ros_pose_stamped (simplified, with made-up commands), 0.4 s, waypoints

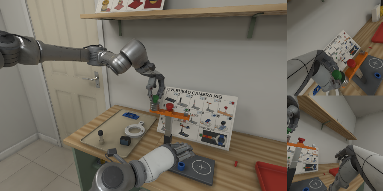R 710 77 224, 46 59 -66, 75 14 64, 104, tips 9 -10 133, 25 112 135, 6 113 135, -11 113 131. L 657 336 337, 1 -1 -100, -67 -75 1, 30, tips 14 -25 134, 26 -70 136, 7 -72 135, -11 -43 71. Base. Camera 640 -343 624, -5 92 -38, 100 5 -1
right_pose: {position: {x: 0.7096, y: 0.0774, z: 0.2235}, orientation: {x: 0.512, y: 0.754, z: 0.410, w: 0.024}}
right_gripper: {position: 0.1037}
right_thumb: {thumb_x: 0.0088, thumb_y: -0.0100, thumb_z: 0.1331}
right_index: {index_x: 0.0248, index_y: 0.1123, index_z: 0.1349}
right_middle: {middle_x: 0.0065, middle_y: 0.1128, middle_z: 0.1353}
right_ring: {ring_x: -0.0114, ring_y: 0.1132, ring_z: 0.1313}
left_pose: {position: {x: 0.6569, y: 0.3362, z: 0.3370}, orientation: {x: 0.934, y: -0.357, z: 0.005, w: 0.005}}
left_gripper: {position: 0.0297}
left_thumb: {thumb_x: 0.0144, thumb_y: -0.0254, thumb_z: 0.1340}
left_index: {index_x: 0.0255, index_y: -0.0705, index_z: 0.1356}
left_middle: {middle_x: 0.0068, middle_y: -0.0721, middle_z: 0.1352}
left_ring: {ring_x: -0.0106, ring_y: -0.0434, ring_z: 0.0711}
base: {forward: 0.0000, left: 0.0000, turn_left: 0.000}

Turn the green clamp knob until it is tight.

right_pose: {position: {x: 0.7088, y: 0.0782, z: 0.2239}, orientation: {x: 0.512, y: 0.755, z: 0.410, w: 0.024}}
right_thumb: {thumb_x: 0.0088, thumb_y: -0.0099, thumb_z: 0.1331}
right_index: {index_x: 0.0249, index_y: 0.1122, index_z: 0.1349}
right_middle: {middle_x: 0.0065, middle_y: 0.1127, middle_z: 0.1354}
right_ring: {ring_x: -0.0114, ring_y: 0.1130, ring_z: 0.1314}
left_pose: {position: {x: 0.6563, y: 0.3364, z: 0.3374}, orientation: {x: 0.925, y: -0.381, z: 0.002, w: 0.003}}
left_gripper: {position: 0.0122}
left_thumb: {thumb_x: 0.0154, thumb_y: -0.0338, thumb_z: 0.1325}
left_index: {index_x: 0.0252, index_y: -0.0670, index_z: 0.1342}
left_middle: {middle_x: 0.0068, middle_y: -0.0695, middle_z: 0.1338}
left_ring: {ring_x: -0.0106, ring_y: -0.0433, ring_z: 0.0681}
base: {forward: 0.0001, left: 0.0000, turn_left: -0.001}
